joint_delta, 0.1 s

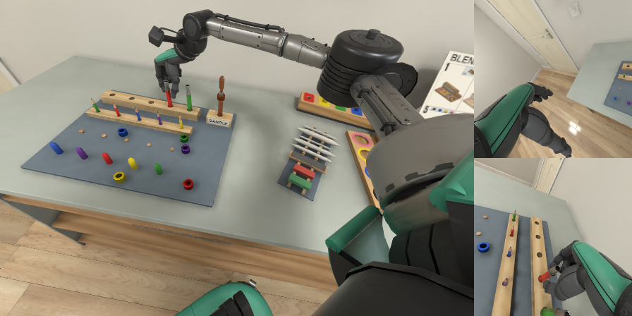R joints 106 39 -97 69 95 -49 13, 701 -175 886, -5 13 -99, 94 33 0, 15, tips 15 26 124, 15 68 125, 7 44 74, -10 40 66, -21 39 60. L joints 146 48 -76 81 83 -115 45, 485 288 1289, 0 0 -100, -95 -30 0, 96, tips 15 12 123, 21 -106 124, 4 -106 125, -13 -107 122, -28 -104 102. Torso joints 171. Base. Head -32 39. Camera 165 -46 1210, 50 -42 -76, -52 -84 12

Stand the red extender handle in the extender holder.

R500500500500500500500493t500505500i500495500m500500500r500500500l500500500 B500500500 E500500
